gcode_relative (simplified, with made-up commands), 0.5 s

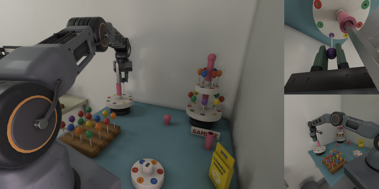R 629 266 168, 0 0 -100, -78 62 0, 22. Base. Camera 20 -264 385, 78 52 -36, 55 -84 -1

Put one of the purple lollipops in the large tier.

G91 G1 X-0.1 Y0.1 Z-9.0 A0.5 B-1.3 C0.0 S16.7
